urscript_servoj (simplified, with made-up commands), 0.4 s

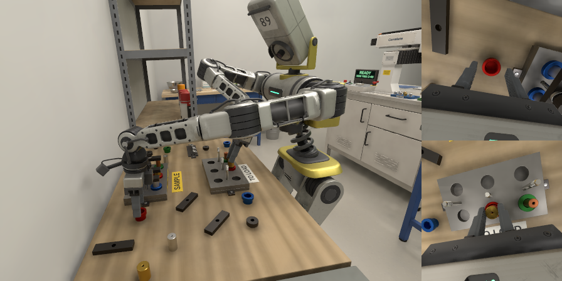R joints 108 -1 -112 127 -107 76 131, 295 23 76, 39 0 -92, 0 -100 0, 25. L joints 87 19 -102 39 97 -76 20, 628 223 44, 8 0 -100, -1 -100 0, 57. Torso joints 425. Base. Camera 494 814 440, -14 -93 -33, -99 17 -4
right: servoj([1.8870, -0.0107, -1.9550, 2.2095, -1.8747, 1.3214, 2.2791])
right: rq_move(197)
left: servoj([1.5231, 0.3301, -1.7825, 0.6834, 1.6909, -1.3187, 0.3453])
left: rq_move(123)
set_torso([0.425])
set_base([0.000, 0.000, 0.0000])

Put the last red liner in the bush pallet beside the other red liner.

right: servoj([1.8674, -0.0207, -1.9772, 2.2025, -1.9024, 1.3160, 2.2918])
right: rq_move(255)
left: servoj([1.5012, 0.3232, -1.7797, 0.6687, 1.6834, -1.3013, 0.3398])
set_base([0.000, 0.000, 0.0001])
